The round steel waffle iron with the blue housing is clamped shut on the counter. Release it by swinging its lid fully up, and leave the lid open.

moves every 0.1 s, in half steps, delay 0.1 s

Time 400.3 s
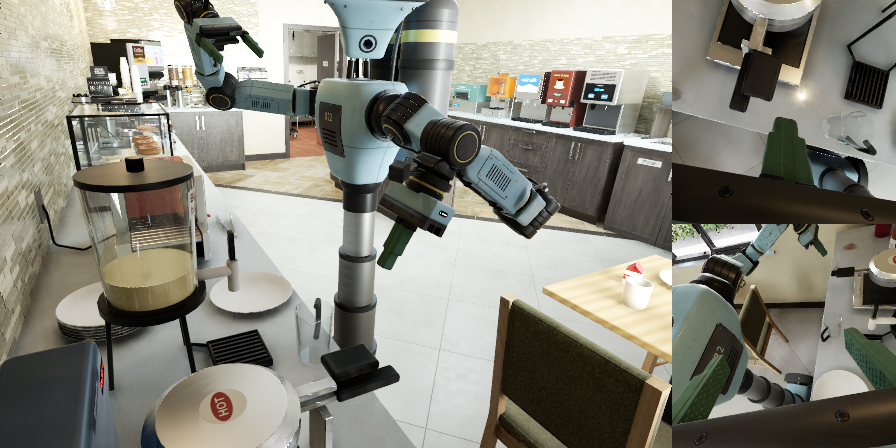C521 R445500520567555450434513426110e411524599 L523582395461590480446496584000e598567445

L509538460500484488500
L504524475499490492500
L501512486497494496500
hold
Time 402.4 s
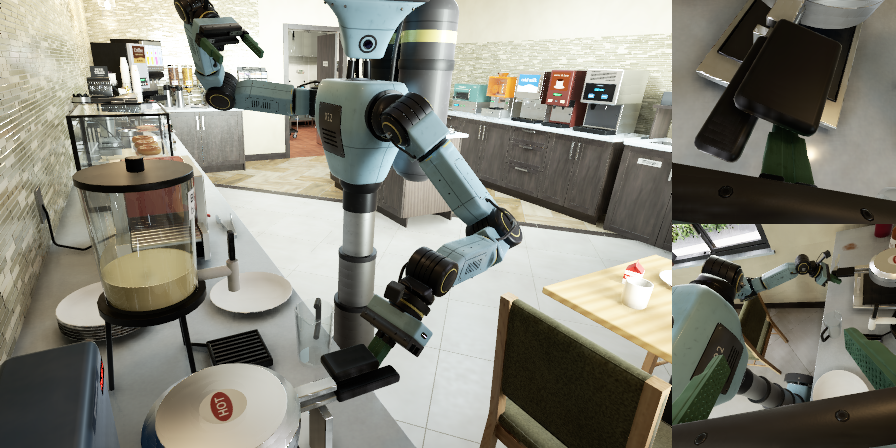C521 R445500520567555450434513426110e411524599 L512624386442568456439499579000e592590467

L498478498
L502470500
L500460500
L498454498498500502500
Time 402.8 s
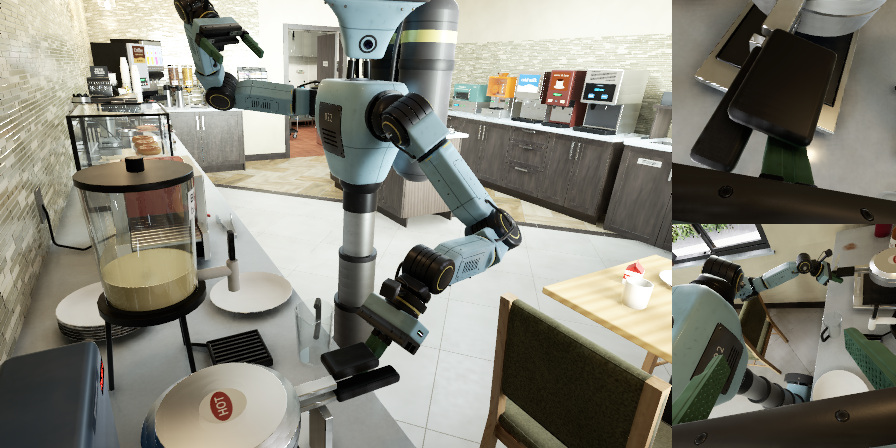C521 R445500520567555450434513426110e411524599 L512621386443569456439500579000e593589466

L498452498
L498448498
L498444498498498502500
L495438495
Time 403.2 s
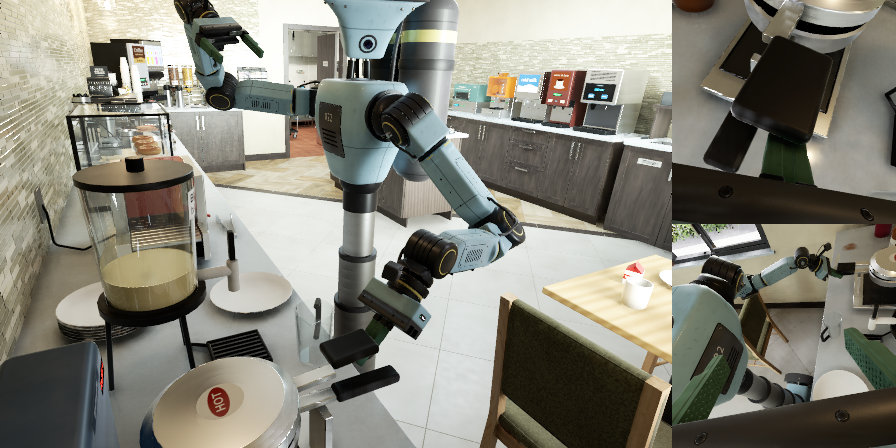C521 R445500520567555450434513426110e411524599 L512610386442568455438500579000e594587464

L491432494498496502500
L486420492498494502500
L482410489497494505500
L475402484497496505500
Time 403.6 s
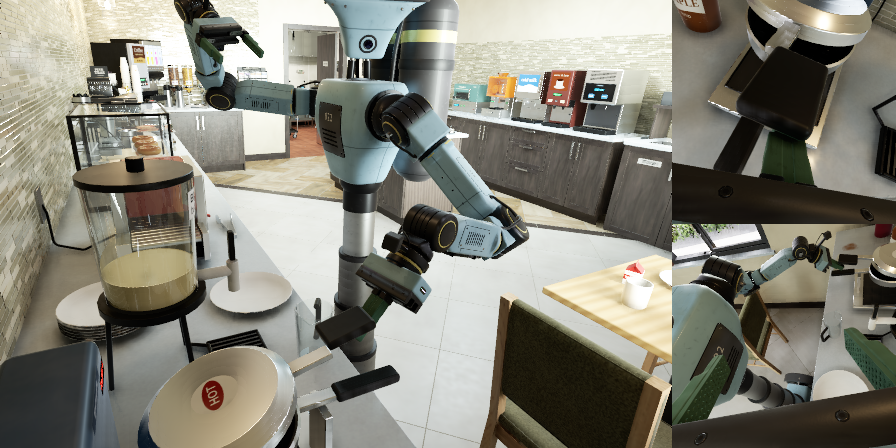C521 R445500520567555450434513426110e411524599 L510598385443567453436500577000e593585458

L470400481497496505500
L463402478497494505500
L459404477497494505500
L455406474497496505500
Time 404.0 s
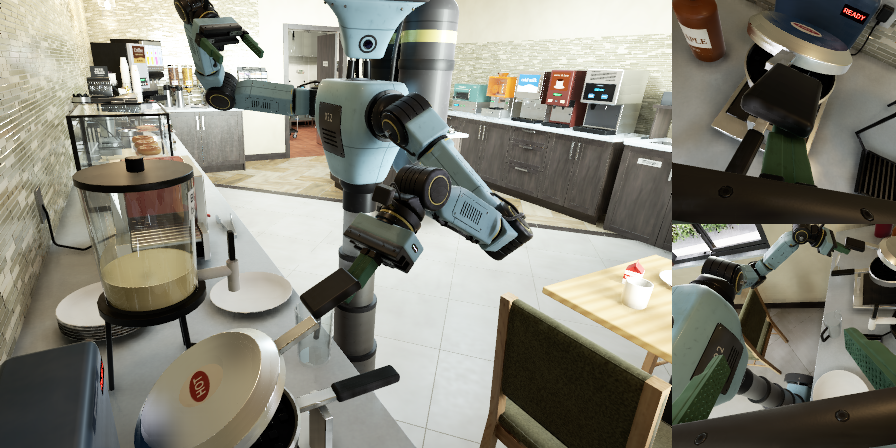C521 R445500520567555450434513426110e411524599 L502576380443564449433500574000e587578444

L450410471497496505500
L443416468497496505500
L439422466497496505500e469418432
L435430465497496505500
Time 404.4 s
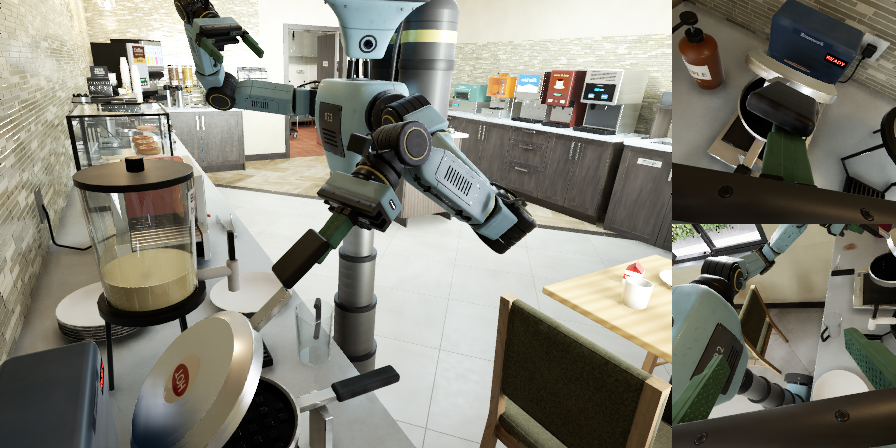C521 R446500521567555450434513426110e411524599 L492561374442561446432500573000e580564429

L428434464497496505500
L424440463495496505500
L422444461495496505500
L426454463495498505500
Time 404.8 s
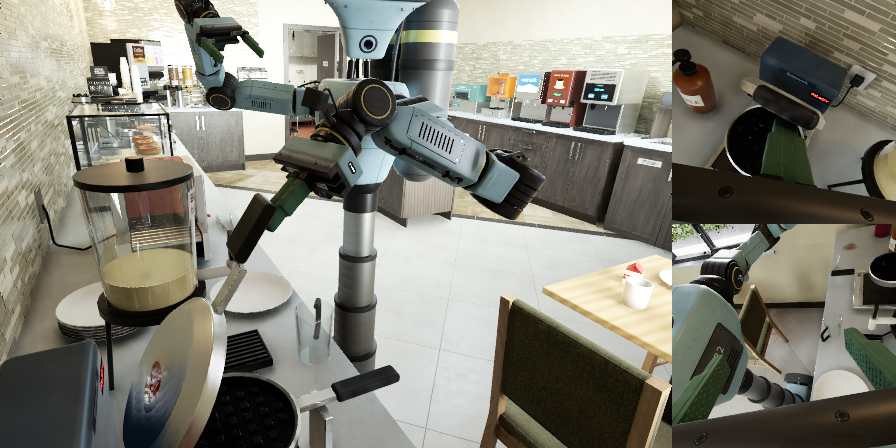C521 R446500520567555450434513426110e411524599 L475546365443559443429500570000e574536418

L430460464495498505500e455332496
L435468469497498505500
L440476472497498505500
L451482478
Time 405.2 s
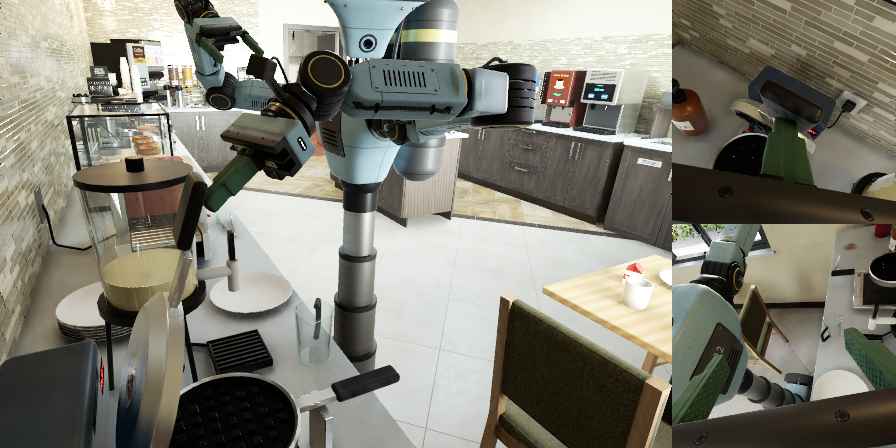C521 R445500520567555450434513426110e411524599 L461540358443557441428500569000e562507418

L460486483496500503500
L467490486
L474492489
L480494493498500502500
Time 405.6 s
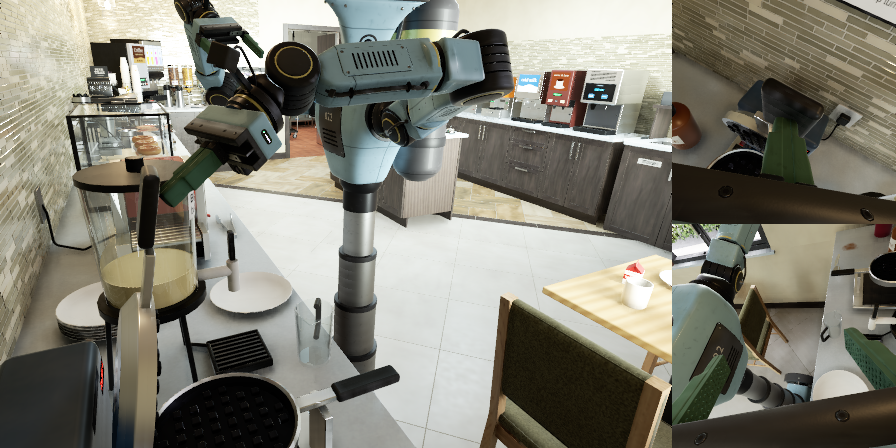C521 R446500520567555450434513426110e411524599 L455538355443556440428500569000e554502419

L487494496
L487494496
hold
hold
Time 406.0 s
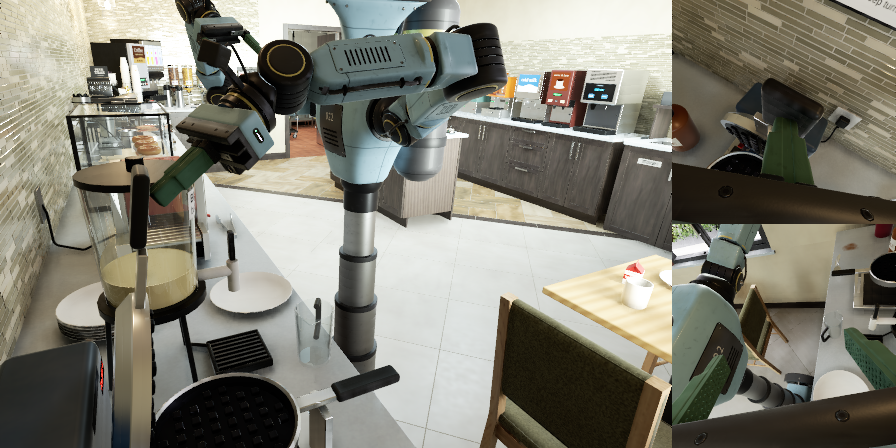C521 R446500521567555450434513426110e411524599 L454538355443556440427500568000e553501419

hold
L494496503500502500500
L504496513504502497500
L525498534510500490500
L547502555518500485540
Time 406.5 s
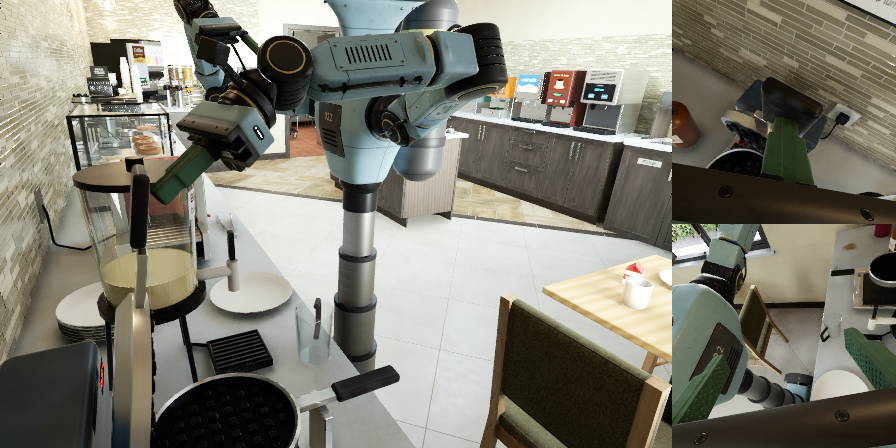C521 R445500520567555450434513426110e411524599 L457537360446562443427500569000e555501419

L565508567523500480540
L574510574526502475540
L577510575528502473540
L575506578528500473540
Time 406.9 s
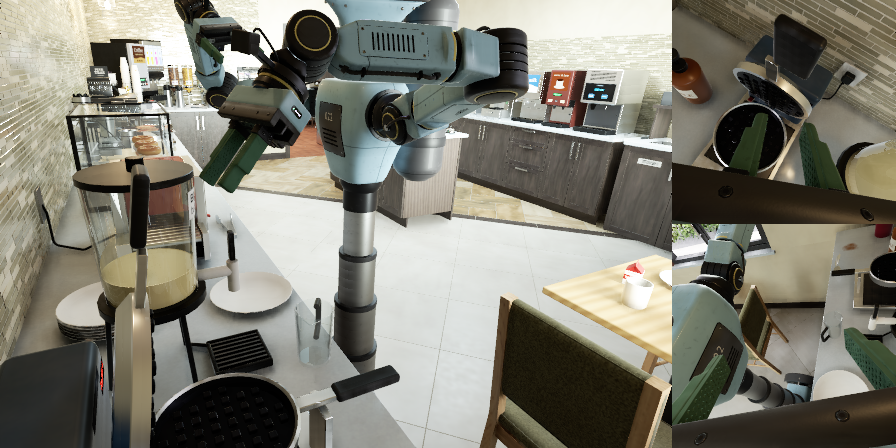C521 R445500520567555450434513426110e411524599 L472538375457579456428500569054e566503421

L568504573526500475540
L560504562522500478540e521516502
L542506543517500483535
L527506528512500488500
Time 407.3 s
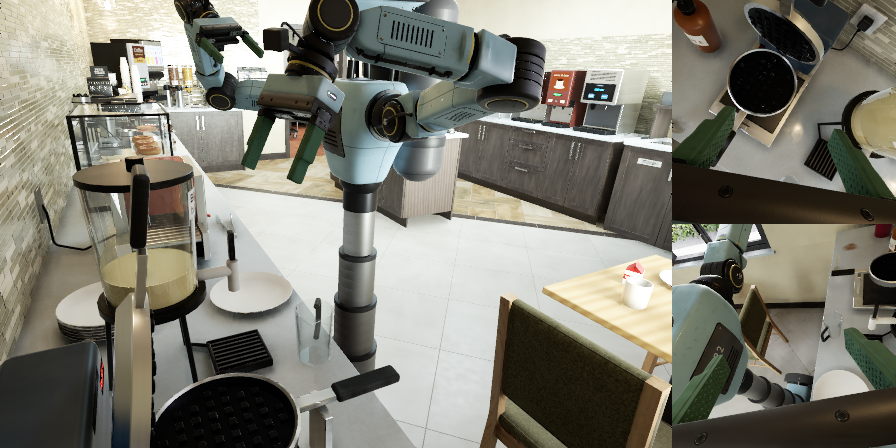C521 R445500520567555450434513426110e411524599 L483538386468589467428500569110e571506421

L515504514
hold
hold
L500502500
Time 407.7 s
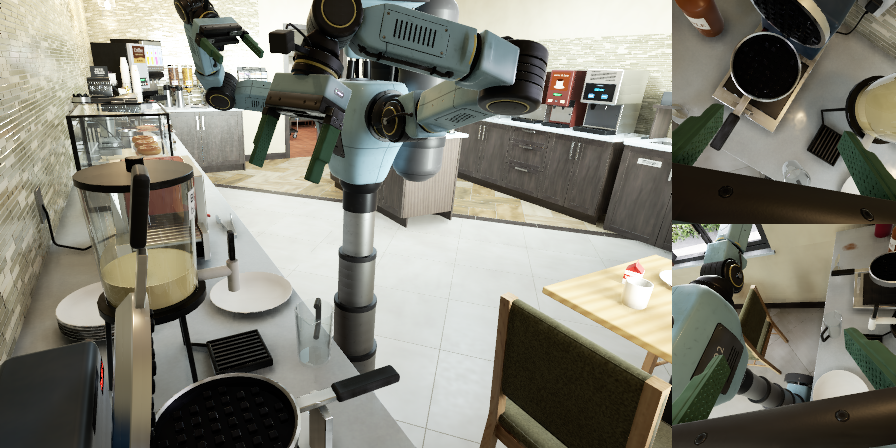C521 R445500521567555450434513426110e411524599 L484538387470590469428500569110e571506421

hold
hold
hold
hold
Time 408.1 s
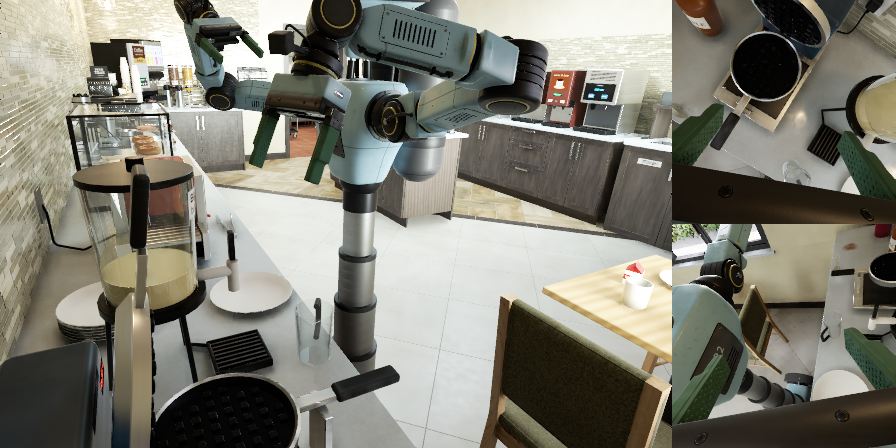C521 R445500521567555450434513426110e411524599 L484538387470590469428500569110e571506421

hold
hold
hold
hold
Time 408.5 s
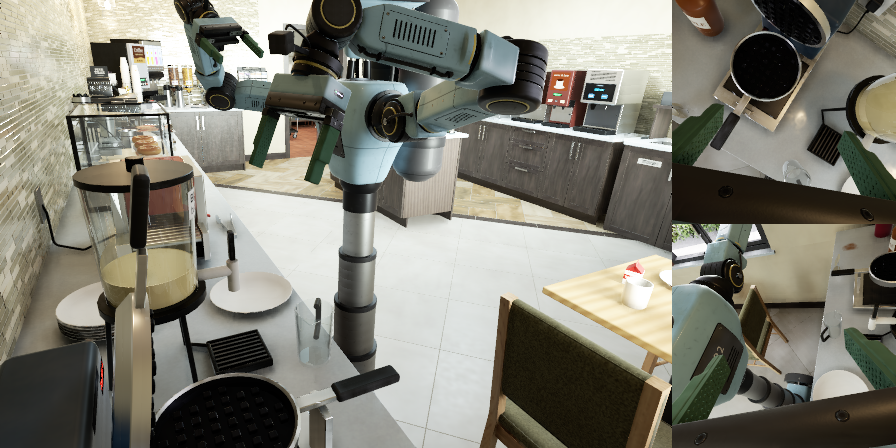C521 R445500520567555450434513426110e411524599 L484538387470590469428500569110e571506421

done
